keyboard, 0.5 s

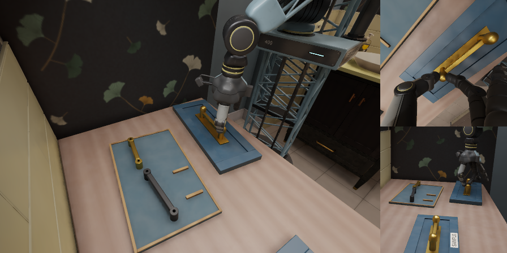R 127 380 511, -1 100 0, 33 0 94, 11, tips 0 -21 175, 30 116 165, 0 14 175, -30 117 163. Base. Camera 461, 3 61 79, 100 -5 0

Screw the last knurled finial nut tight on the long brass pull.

> r1 z9 thumb 0 -6 0 index 0 2 -2 middle 0 10 2 ring 0 4 -3
